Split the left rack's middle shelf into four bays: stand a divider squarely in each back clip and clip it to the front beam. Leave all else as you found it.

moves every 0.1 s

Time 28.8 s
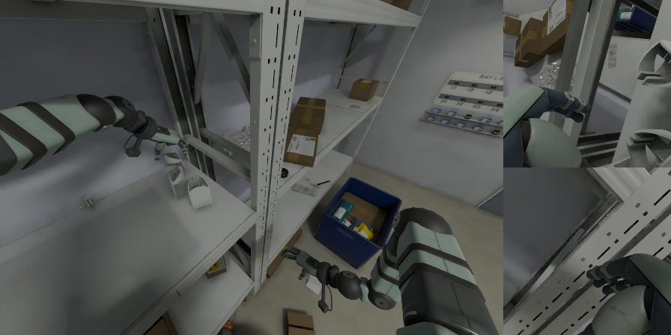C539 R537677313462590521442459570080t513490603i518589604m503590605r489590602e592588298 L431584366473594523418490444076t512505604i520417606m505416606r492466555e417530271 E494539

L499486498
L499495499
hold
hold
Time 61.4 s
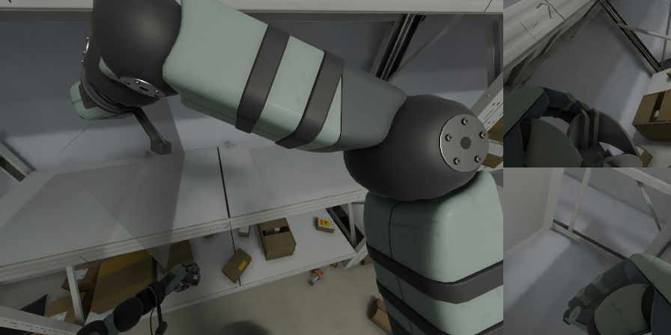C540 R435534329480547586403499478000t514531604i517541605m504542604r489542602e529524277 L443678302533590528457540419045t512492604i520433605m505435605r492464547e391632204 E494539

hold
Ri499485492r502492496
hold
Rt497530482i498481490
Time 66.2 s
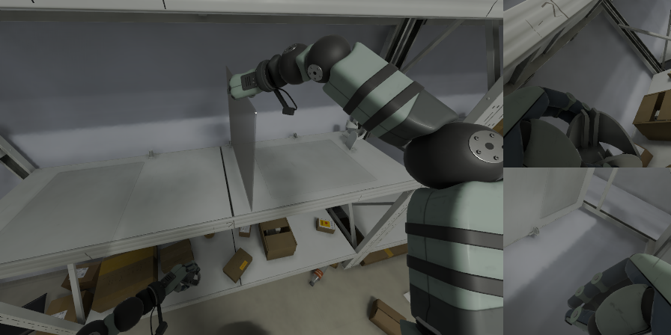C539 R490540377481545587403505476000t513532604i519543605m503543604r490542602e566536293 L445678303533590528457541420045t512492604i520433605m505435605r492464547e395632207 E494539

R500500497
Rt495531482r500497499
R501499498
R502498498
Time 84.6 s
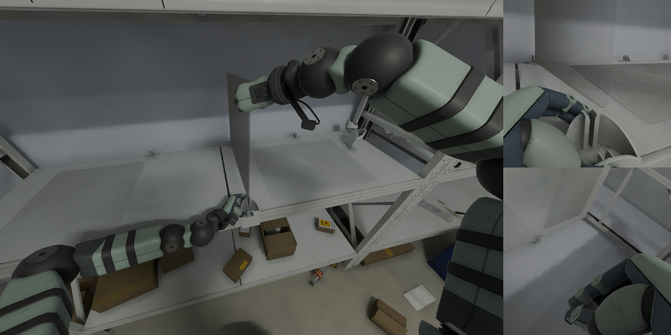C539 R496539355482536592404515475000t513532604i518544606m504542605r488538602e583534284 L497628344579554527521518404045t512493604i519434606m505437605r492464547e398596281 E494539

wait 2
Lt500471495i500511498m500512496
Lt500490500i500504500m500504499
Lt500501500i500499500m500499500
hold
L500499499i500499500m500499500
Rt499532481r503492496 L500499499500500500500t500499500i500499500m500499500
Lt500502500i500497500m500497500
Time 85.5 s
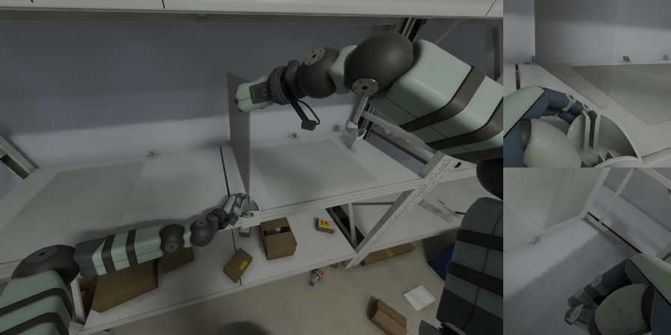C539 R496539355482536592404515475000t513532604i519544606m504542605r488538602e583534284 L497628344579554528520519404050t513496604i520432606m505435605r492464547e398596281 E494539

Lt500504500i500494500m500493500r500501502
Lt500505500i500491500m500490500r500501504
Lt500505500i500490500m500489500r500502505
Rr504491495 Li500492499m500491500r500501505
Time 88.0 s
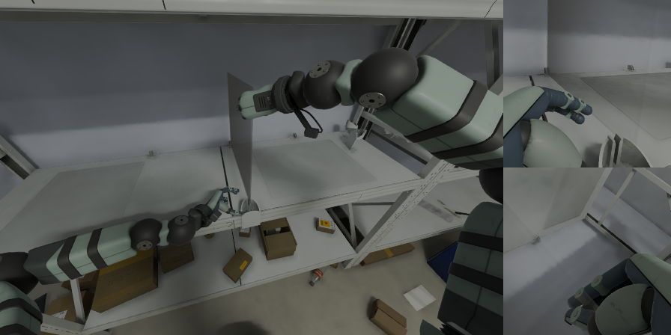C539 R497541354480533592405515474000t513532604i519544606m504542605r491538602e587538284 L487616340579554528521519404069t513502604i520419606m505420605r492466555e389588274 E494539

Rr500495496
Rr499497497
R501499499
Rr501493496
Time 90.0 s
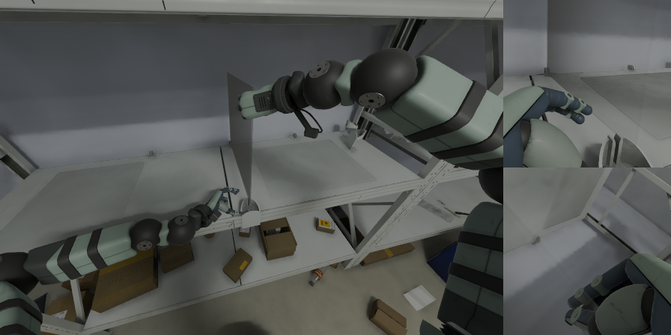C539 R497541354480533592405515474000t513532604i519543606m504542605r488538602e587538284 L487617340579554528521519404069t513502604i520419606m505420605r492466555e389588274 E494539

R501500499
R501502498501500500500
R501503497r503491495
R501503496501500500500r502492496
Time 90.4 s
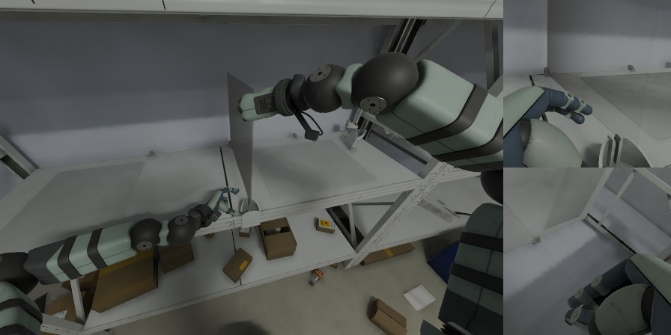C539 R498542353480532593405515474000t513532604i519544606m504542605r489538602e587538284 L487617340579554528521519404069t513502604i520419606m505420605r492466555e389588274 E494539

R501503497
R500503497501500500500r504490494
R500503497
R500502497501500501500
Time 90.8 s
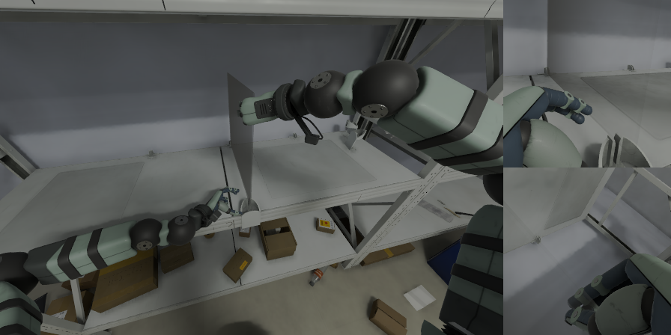C539 R498544352480531593405516474000t513532604i519544606m504542605r490538602e589539284 L487617340579554528521519404069t513502604i520419606m505420605r492466555e389588274 E494539

R501501498r502492495
R501500499
Rt499532481r500495497
Rr498501499
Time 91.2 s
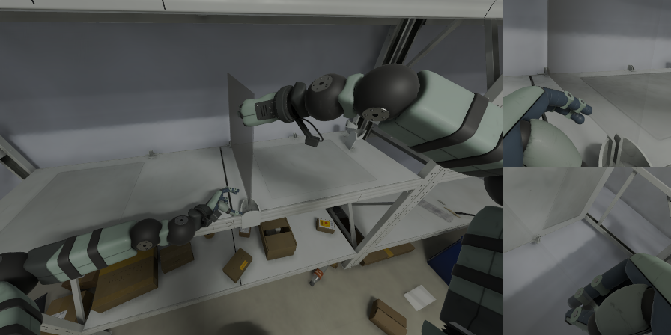C539 R498544352480531593405515474000t513532604i519544606m504542605r491539602e590539284 L487617340579554528521519404069t513502604i520419606m505420605r492466555e389588274 E494539

Rr498499499
R500502497501500500500r501494496
R502507493502500500500
R503512490503500500500
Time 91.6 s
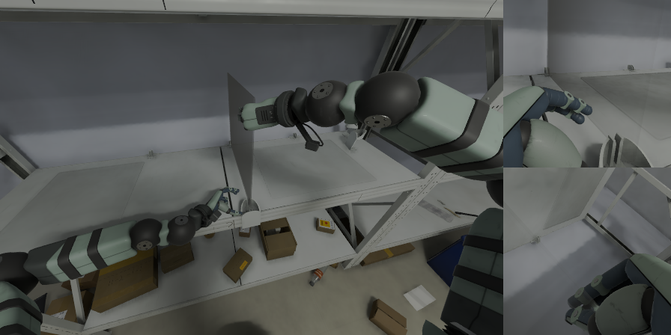C539 R498546350480529594404515475000t513533604i519544606m504542605r490539601e591540283 L487617340579554528521519404069t513502604i520419606m505420605r492466555e389588274 E494539

R503513489504500500500i496477488r501496497
R502512489504500501500
R502511490503500501500r500497498
R502510491502500500500r500498499
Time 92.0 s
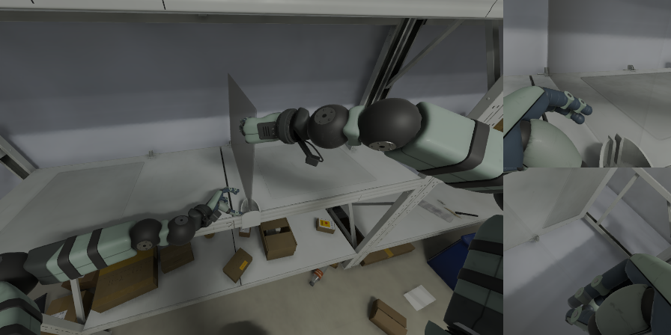C539 R499551346479524595404515475000t513533604i519544606m503543605r491540601e595543282 L487617340579554528521519404069t513502604i520419606m505420605r492466555e389588274 E494539

R503510492
R502507494501500500500
hold
R502503498500500499500
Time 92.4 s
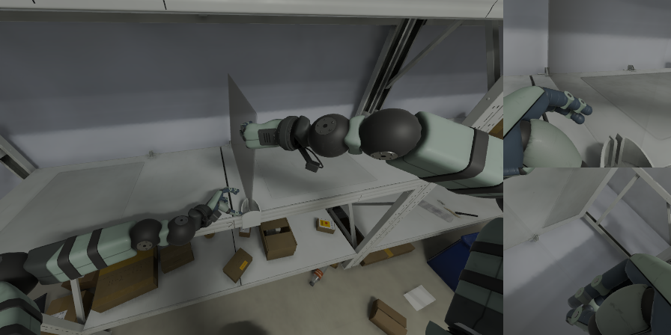C539 R499553345479522595404515476000t512533604i518544606m503543605r491540601e597545282 L487617340579554528521519404069t513502604i520419606m505420605r492466555e389588274 E494539

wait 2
Rt499517493i498488495m500498499r500498499
Rt500499500i500499500m500499500r500499500
R502503498i501500500m500501500r500501500
R502503498i501501500
Rt501500500m500501500r500502500
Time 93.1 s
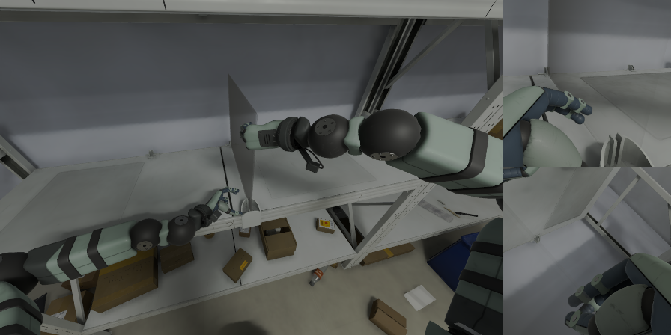C539 R500554345479522595404515476002t512530604i519546607m503544606r491541602e597545282 L487617340579554528521519404069t513502604i520419606m505420605r492466555e389588274 E494539

Ri499500500m500501500
Rt500496500i500505500m500505500r500506500
Rt500493500i500510499m500509499r500510500
Rt500490500i500513497m500514499r500513500
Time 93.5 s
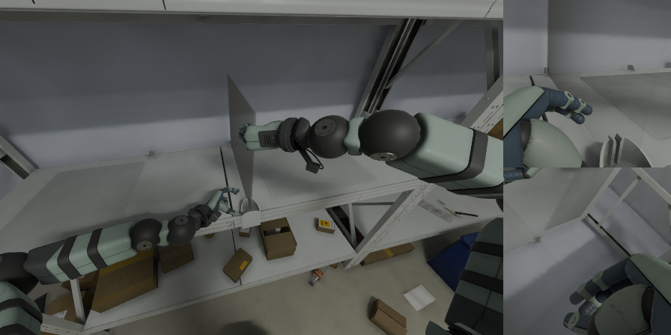C539 R500554345480523595404515476010t512527604i518551607m503549606r491547601e597545282 L487617340579554528521519404069t513502604i520419606m505420605r492466555e389588274 E494539

Rt501489500i499514496m500512499r500509500
Ri499507499m500508500r499510501
Rt500497500i499501501m500503500
hold
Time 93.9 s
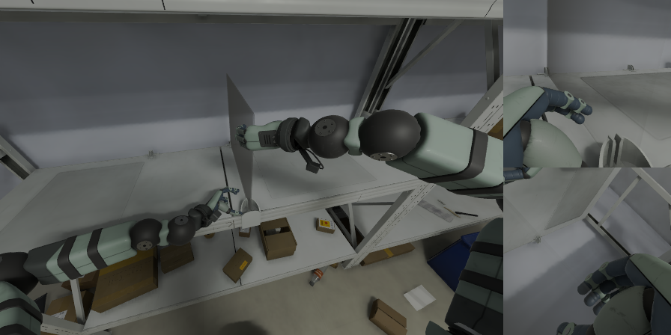C539 R500554345480523595404515476031t513518604i517563605m503561605r490560602e597545282 L487617340579554528521519404069t513502604i520419606m505420605r492466555e389588274 E494539

Ri500498501
hold
hold
R502496489 L496500496500500501500
R504492479 L492500492501501502500
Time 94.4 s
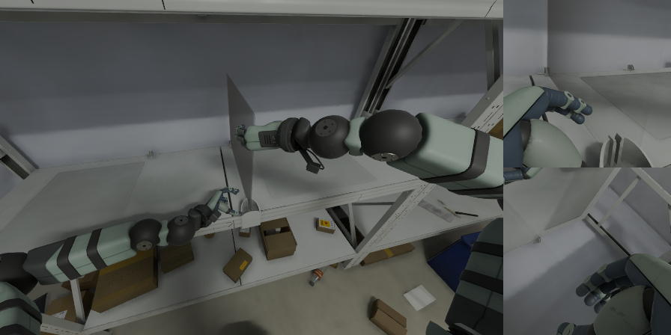C539 R500553344479523595404515476030t512518604i517561606m503561605r490561602e597544281 L486617339579555527520519404069t513502604i520419606m505420605r492466555e389588273 E494539

R505489472 L489500489501501502500
R506488468500500501500e508498489 L488500488501501502500
R509489470500501502500 L487501489501501503500
R513490476499502504500 L488501489501502503500
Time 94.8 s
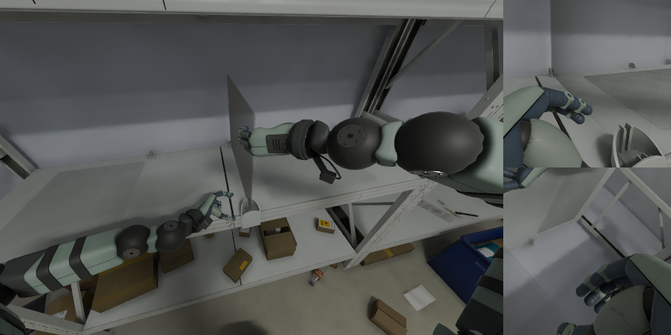C539 R503549332480522595404514476030t512518604i517561606m503561605r490561602e601543276 L481617335577557527518521404069t513502604i520419606m505420605r492466555e384587268 E494539

R520492486496505507500 L488501489501502502500
R528495494494507510500 L488501489501501502500
R533497500493508512500 L488502489501501503500
R535498503493509513500 L488502489502502503500
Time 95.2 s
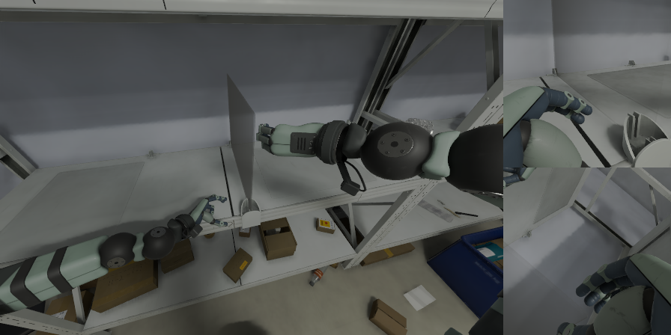C539 R514547329485527595401499485030t512518604i517561606m503561605r490561602e609548269 L476618331576560526515523404069t513502604i520419606m505420605r492466555e380587261 E494539

R536498505493510513500 L488502489502502503500
R535498505493510514500 L488503488501502503500
R534499505492510514500 L487503489501501503500
R534500505492510514500 L487503489501501503500
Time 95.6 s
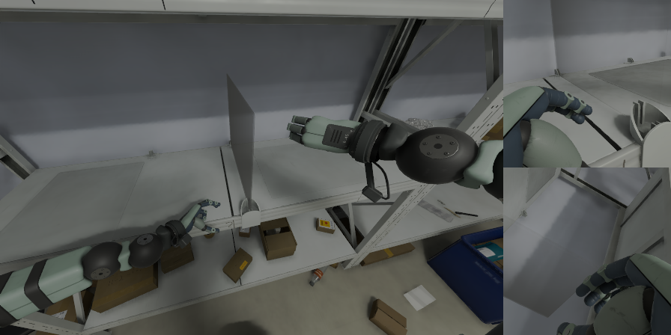C539 R529547331493535593403478501030t512518604i517561606m503561605r490561602e616556262 L470619327574562526512526404069t513502604i520419606m505420605r492466555e377586254 E494539

R533500505493510514500 L488503489501502503500
R533500505493510514500 L488503489501502503500
R533500505493510514500 L488504489502502503500
R532500505494510514500 L488504489502502503500
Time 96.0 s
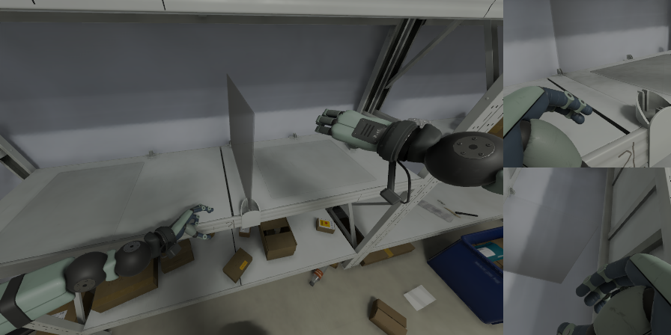C539 R544547334498544590411459518030t512518604i517561606m503561605r490561602e620564256 L465621322572565525508528404069t513502604i520419606m505420605r492466555e374586247 E494539

R531500506494510514500 L488505489501501503500
R531501506494510514500 L488505489501501503500
R530501506494510514500 L488505489501502503500
R530501506494511514500 L488505489502502503500
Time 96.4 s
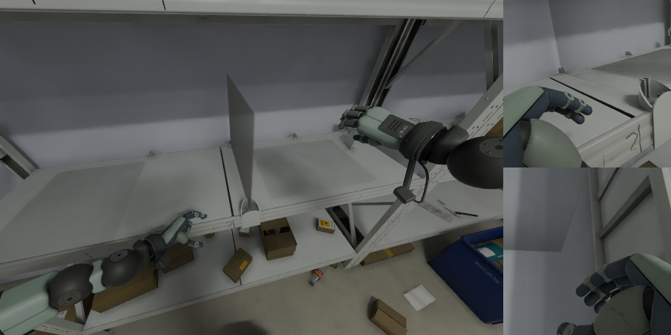C539 R558548337500552585425443535030t512518604i517561606m503561605r490561602e623570252 L459624318569568525504530405069t513502604i520419606m505420605r492466555e372586239 E494539

R530502506494511515500 L488506489502502504500
R529503506495510515500 L488507489501502504500
R529503507495510514500 L489507490501502504500
R528503507495511514500 L489507490502502504500
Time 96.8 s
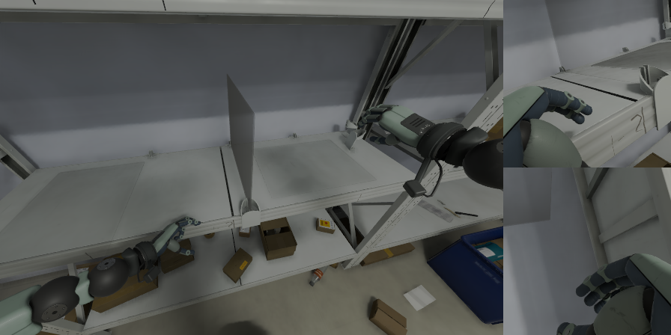C539 R571549340501559581446432550030t512518604i517561606m503561605r490561602e624575250 L454627314566571524500532405069t513502604i520419606m505420605r492466555e371585232 E494539

R528503507496511514500 L490508490502503504500
R526503506497510513500 L491508491502502503500
R516502503498506508500 L494505494501501502500
R505501500499502503500
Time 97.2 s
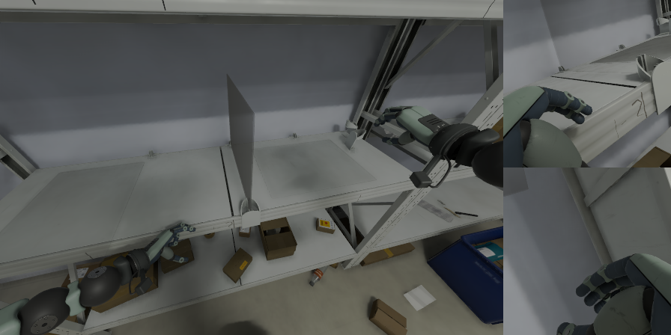C539 R581551343500563577466427560030t512518604i517561606m503561605r490561602e624577248 L450630311563574524496535406069t513502604i520419606m505420605r492466555e371585227 E494539

L499500499
R499499499
hold
hold
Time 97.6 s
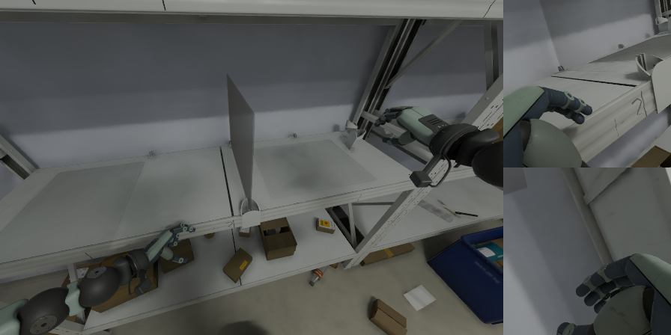C539 R581551343500564577467427560030t512518604i517561606m503561605r490561602e624577248 L450630311563574524495534406069t513502604i520419606m505420605r492466555e371585227 E494539

hold
R499498498
hold
R499499498
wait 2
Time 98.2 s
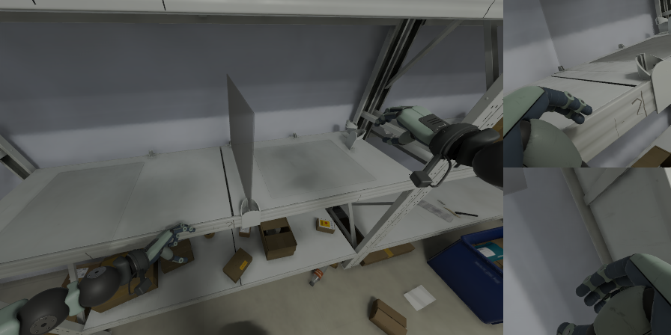C539 R581551343500564577466427560030t512518604i517561606m503561605r490561602e624577248 L450630311563574524495534406069t513502604i520419606m505420605r492466555e371585227 E494539

R511501502499505506500 L496503495501501502500
R522504506497510512500 L492508492502502503500
R527505507496511515500 L491511491502502504500
R526505507497511515500 L491511491502502505500
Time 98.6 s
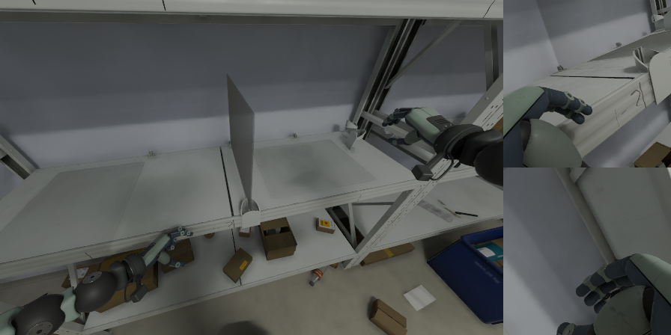C539 R588552345499566575484426565030t512518604i517561606m503561605r490561602e624577248 L448633308561576524492536407069t513502604i520419606m505420605r492466555e371584223 E494539

R525506507498512514500 L491511492502503504500
R525506507498512514500 L492513492501503504500
R524507508498512514500 L493513493502502505500
R523507508498512514500 L494513493502502505500
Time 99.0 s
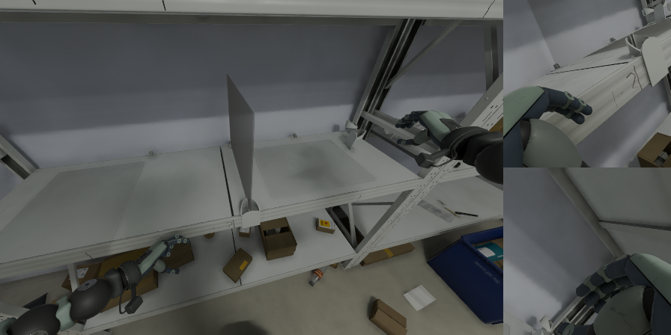C539 R599555349497568573512428568030t512518604i517561606m503561605r490561602e624578248 L444638305556579524486538409069t513502604i520419606m505420605r492466555e371584221 E494539

R522507508499512513500 L494514494502503504500
R522507508499513513500 L495514495502503504500
R521508508499513513500 L496515495502502505500
R521509508500513513500 L497516495502502505500
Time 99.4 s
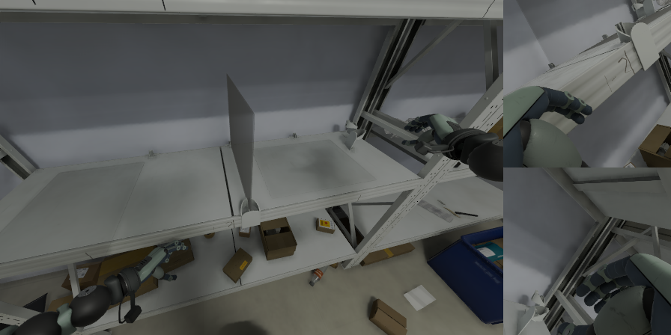C539 R609559353496569572539434565030t512518604i517561606m503561605r490561602e624577249 L442645303552582524480539410069t513502604i520419606m505420605r492466555e371585221 E494539

R521509508500513513500 L497516496502502504500
R520509508500514513500 L498515497502502504500
R519510509501514512500 L499516497502503504500
R518511509501514511500 L500516498502503504500
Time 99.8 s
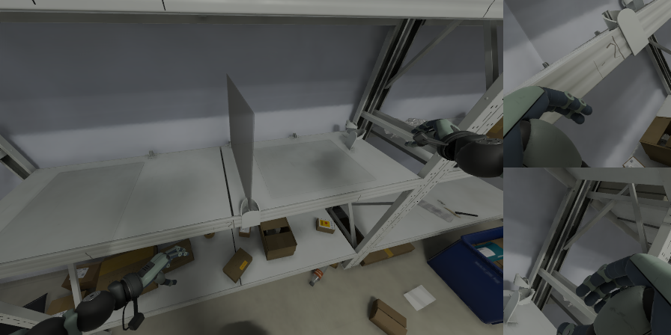C539 R618563357497568573563444554030t512518604i517561606m503561605r490561602e623575252 L441652302547584525474540412069t513502604i520419606m505420605r492466555e371586223 E494539

R517511509501515511500 L500516498502502504500
R517511509502515511500 L500516499502502504500
R516511510502515511500 L501516499501502504500
R516512510502515510500 L502516500501502504500
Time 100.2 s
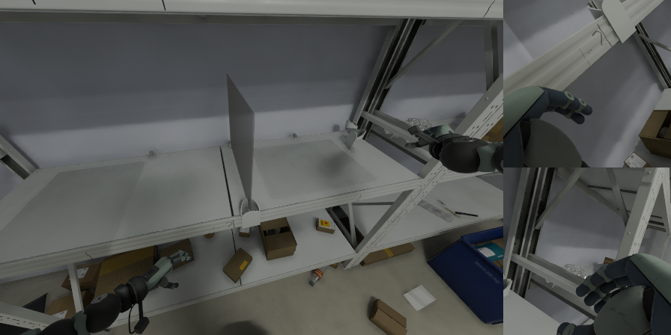C539 R625569362502567574582456537030t512518604i517561606m503561605r490561602e622571256 L441659302543587525469541414069t513502604i520419606m505420605r492466555e371589228 E494539

R515513510503516509500e493494518 L502516500502502504500
R514514510503516509500 L502515501502502504500
R513515510503516509500 L503515501502502504500
R512514511504516508500 L503516500502502503500e503511511
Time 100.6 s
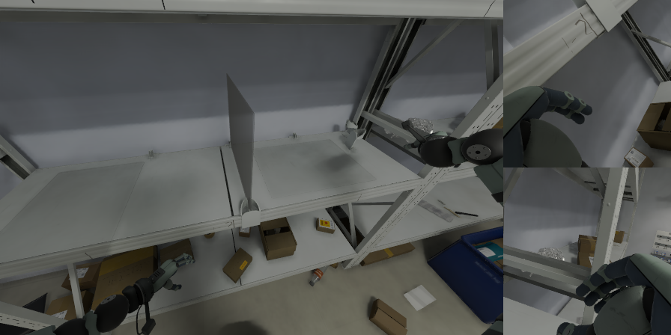C539 R632575367510565576593468515030t512518604i517561606m503561605r490561602e618568264 L442666302539588526463541416069t513502604i520419606m505420605r492466555e372592233 E494539

R511514511504517508500 L504516501501501503500e503513508
R511515511504517507500 L504515502501501503500e503511510
R510516512505517506500 L504515502502502503500
R509517512505516505500 L504514502502502503500
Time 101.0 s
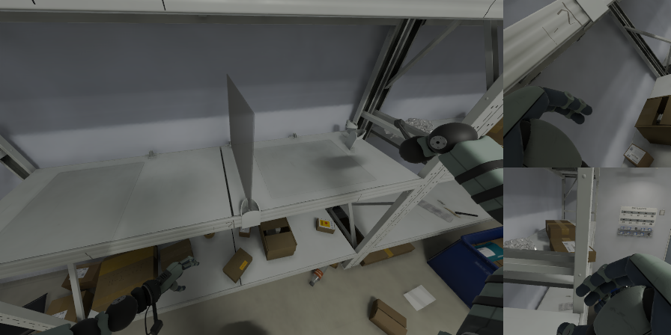C539 R638582373523562576597478489030t512518604i517561606m503561605r490561602e612565276 L444673303535589527459541418069t513502604i520419606m505420605r492466555e373597237 E494539

R506514510504514504500 L504512501501501503500
R505511507503511503500 L503509500501501502500
R502505503502506502500 L501505499
hold
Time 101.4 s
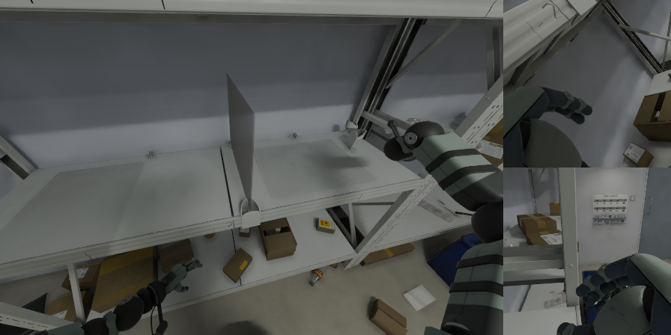C539 R640587376532560574595484472030t512518604i517561606m503561605r490561602e605565283 L445678304533590528457541420069t513502604i520419606m505420605r492466555e375600240 E494539

R500499497500501500500
hold
L500500500
hold
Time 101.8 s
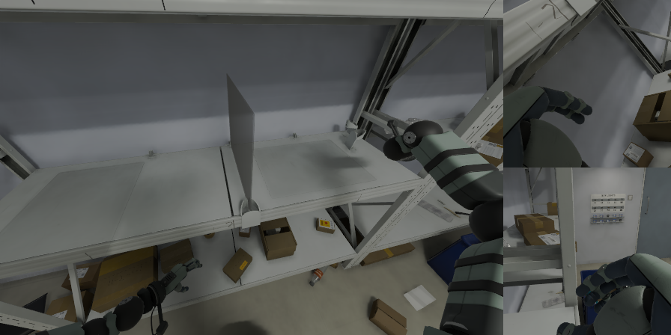C539 R640587376532560574595484472030t512518604i517561606m503561605r490561602e605565284 L445678304533590528457541420069t513502604i520419606m505420605r492466555e375600240 E494539

hold
R500499499
R500499499 L499499500
hold
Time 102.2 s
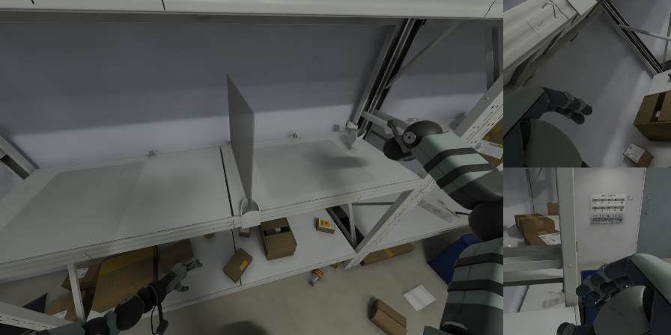C539 R640587376532560574595484472030t512518604i517561606m503561605r490561602e605565284 L445678304533590528457541420069t513502604i520419606m505420605r492466555e375600240 E494539

hold
hold
B501497502
B503489507
B505477516
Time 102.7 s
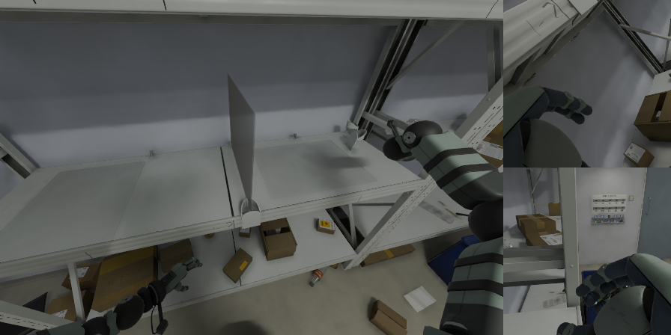C539 R641587376532559574594484472030t512518604i517561606m503561605r490561602e606565285 L445678305534590528457541420069t513502604i520419606m505420605r492466555e376600241 E494539

B508465524
L505499500500500501500 B511455531
B514448536
B515444540
